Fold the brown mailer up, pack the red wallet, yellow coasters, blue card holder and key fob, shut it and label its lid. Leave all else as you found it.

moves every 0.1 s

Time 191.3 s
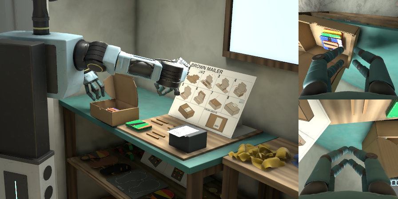C516 R518634755461566564415501447000t519493631i519507631m481506631r481493631e521587646 L436650783541591488441536572021t518519631i519482631m481481631r481519631e347596751

R504510496t500511495i500484492m500482491r500517491 L505498494516512511500t500502500i500497500m500498500r500502500
R500503499t500504499i500494498m500493497r500507497 L505498494515511510500
Rt500502499i500497499m500496498r500504498 L503498495513509508500i500499500
R498499499t500502499 L502498496508505505500
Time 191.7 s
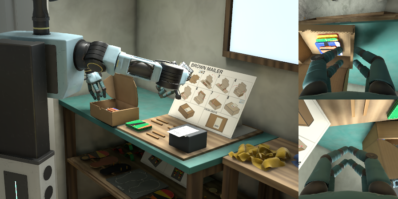C516 R519636754460564565415500447000t519494631i519507631m481506631r481493631e521588645 L438650781530595499447517583025t518521631i519479631m481480631r481520631e351593751

Rt500502499r500504498
Rt500502499m500496498
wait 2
Rr500504498
Rt500502499 L498500499
R498498498
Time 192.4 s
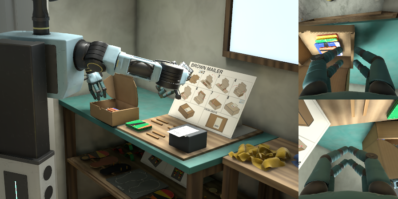C516 R519636754460564565415500447000t519494631i519507631m481506631r481493631e521588645 L439649781528596501448514585025t518521631i519479631m481480631r481520631e352593752

R498498497
R498498497
hold
hold
hold
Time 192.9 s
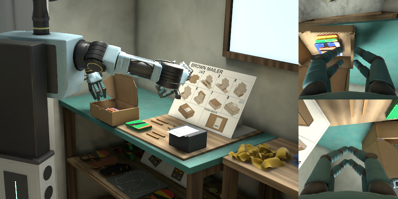C516 R518635753460564565415500447000t519494631i519507631m481506631r481493631e521588644 L438649781528596501448514585025t518521631i519479631m481480631r481520631e351593752

L497508501t500501500i500499500m500499500r500501500
Ri500497498m500497498r500503498 L496518502500499500500t501500500i500500501
L496530502t501500500e504509496
L497537500t500499500i500501500m500501500r500499500
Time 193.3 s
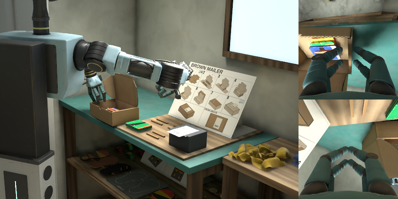C516 R518635753460564565415500447000t519494631i519507630m481506631r481493630e521588644 L438655782528596501448514584025t519521631i519479631m481479631r481521631e352595751

L498537499t500496499i500506498m500507498r500493498
L499531498t499500500i500502500m500501500r500499500
L499519499t500495499i500509498m500507498r500493498
L499508499t500500501i500499501m500499501r500501501
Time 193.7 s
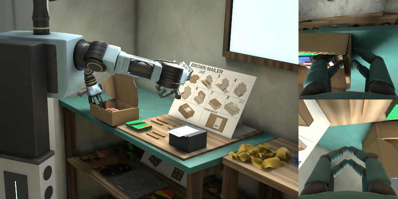C516 R518635754460564565415500447000t519494631i519507630m481506630r481493630e521588644 L438667782528596501448514584016t519518630i519485630m481484630r481516630e354599749

hold
Lt500496501i500503501m500503501r500497501
hold
Lt500494500i500506500m500505500r500495500
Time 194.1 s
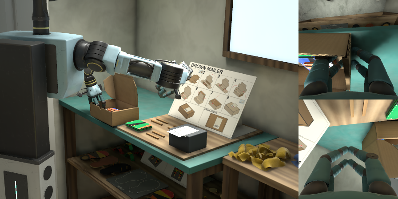C516 R518635753460564565415500447000t519494631i519507630m481506630r481493630e521588644 L438667782528596502448514584011t519514632i519487631m481486631r481515631e354599749

Lt500498499i500502499m500501499r500499499
Lt500492496i500511495m500511495r500489495
Lt500486493i500520490m500520490r500479490
Lt500482490i500527484m500526485r500473485
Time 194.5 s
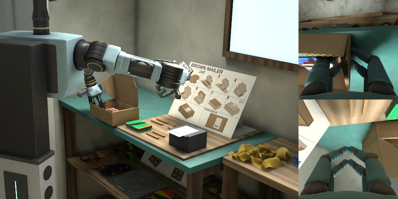C516 R518635754460564565415500447000t519494631i519507630m481506630r481493630e521588644 L438667782528596502448514584004t519510630i519490630m481491629r481511630e354599749

L497499500500499500500t500478487i500533477m500531479r500467478
L496498502500497500500t500478487i500534476m500532478
L494498504500495500500t500478488r500467478
L493498506500493500500
